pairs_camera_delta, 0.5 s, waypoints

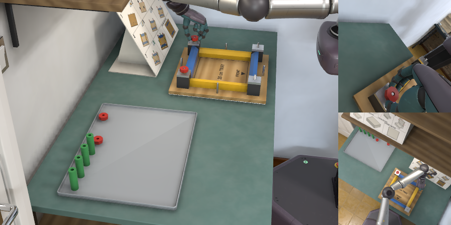R 100 -298 1947, 0 82 57, 97 -14 21, 23, tips 15 28 124, 24 66 125, 6 65 125, -10 43 56, -22 42 51. Base. Camera 1755, 0 -82 -57

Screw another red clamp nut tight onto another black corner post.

position x=+0 y=-1 z=-1 rotation rx=+0.0 ry=-33.9 rz=-23.1 grip=+16 thumb thumb_x=-1 thumb_y=-7 thumb_z=+0 index index_x=+0 index_y=+8 index_z=+0 middle middle_x=+0 middle_y=+10 middle_z=+0 ring ring_x=+0 ring_y=-2 ring_z=+4 little little_x=+0 little_y=-2 little_z=+3 | base forward=+0 left=+0 turn_left=+0.0
